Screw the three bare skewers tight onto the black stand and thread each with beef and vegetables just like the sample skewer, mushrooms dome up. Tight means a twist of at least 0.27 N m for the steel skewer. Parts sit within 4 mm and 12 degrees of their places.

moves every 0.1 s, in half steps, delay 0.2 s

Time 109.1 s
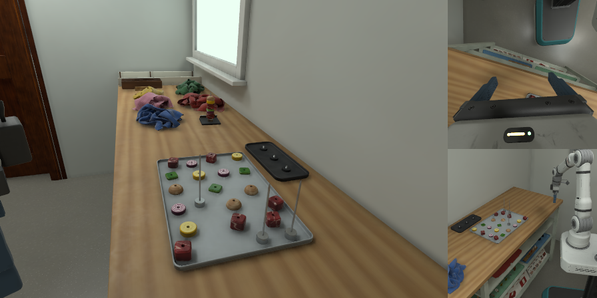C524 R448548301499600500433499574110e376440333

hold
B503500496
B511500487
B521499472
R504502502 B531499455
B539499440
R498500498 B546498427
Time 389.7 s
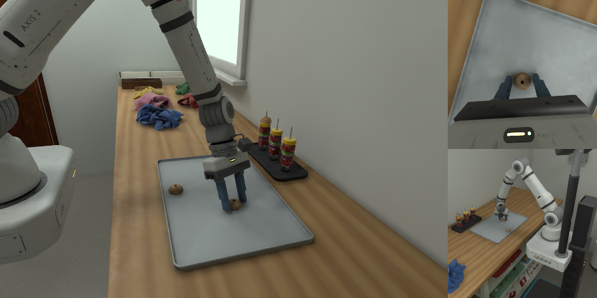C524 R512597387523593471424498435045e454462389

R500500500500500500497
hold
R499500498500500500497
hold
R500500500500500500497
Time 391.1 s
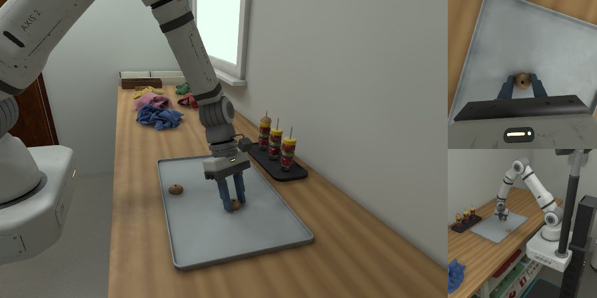C524 R512596387523593471424498435037e453461389

R532428558500470500500
R542430576500462500500
R545434585500458500500
R548436586500456500500
R546438587502454499500
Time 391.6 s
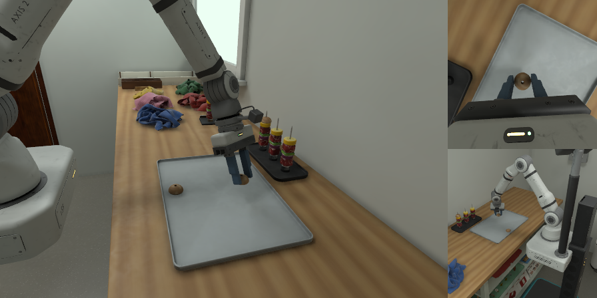C524 R517582397528593475438498422037e446456390

R546438587502456499500
R546438587500456500500
R547440589500454500500
R548446593500452500500
R550458596500452500500
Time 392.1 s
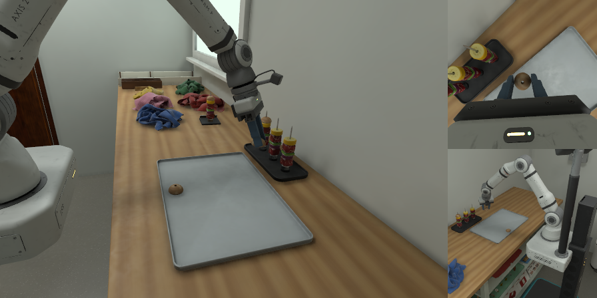C524 R531564422535593490477498403037e443455395

R551470600502450499500
R551486598502450499500
R548494591502452499500
R535500570500464500500
R523502547499476498500
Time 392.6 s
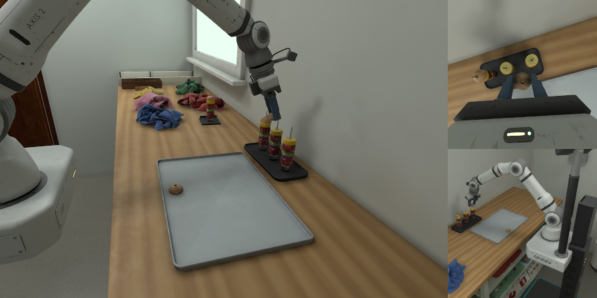C524 R544556447536593506520498402037e450464402

R511502521501488497500
hold
hold
hold
hold
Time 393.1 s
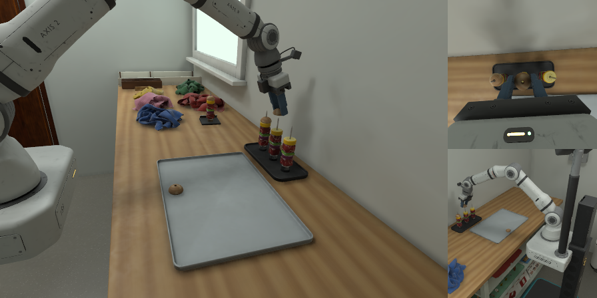C524 R549556456535593512535498406037e453468405

R502512499
R503526501
R500542500
R500548500
R500546500
R500538500
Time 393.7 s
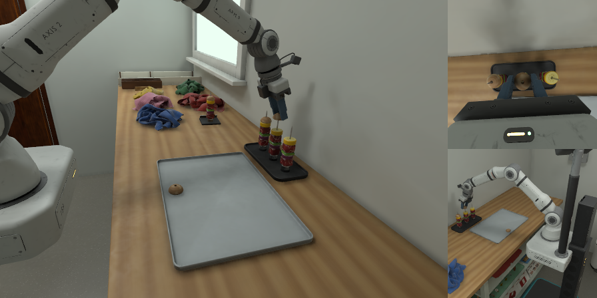C524 R549561456535593512535499406037e454469406

R500520500
R500506500500500500517
hold
hold
hold
